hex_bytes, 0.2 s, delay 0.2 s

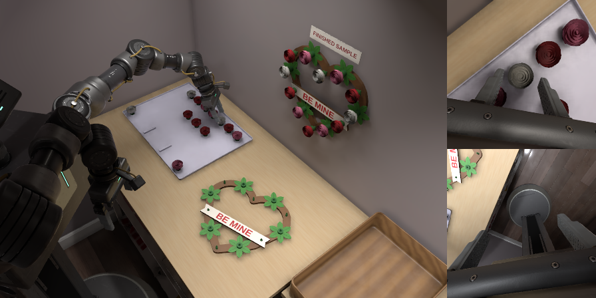R -272 772 547, 0 100 0, -22 0 -98, 110. L -41 1128 1284, 33 94 -8, -24 0 -97, 56. Base. Camera 1190, -1 72 69, 100 2 0

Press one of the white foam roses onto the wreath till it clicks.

8008008008008008000007DF80185B7F87FE810A79800800800
